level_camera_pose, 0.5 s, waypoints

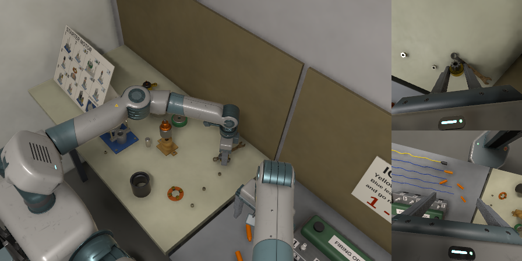R 174 886 405, 0 100 0, -72 0 69, 128. L 130 1180 859, 0 100 0, 17 0 99, 42. Base. Camera 1202, 0 76 65, 100 -1 0
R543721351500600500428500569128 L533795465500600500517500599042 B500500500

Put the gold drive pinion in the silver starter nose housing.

R544721351 L529790464514599500503500600032
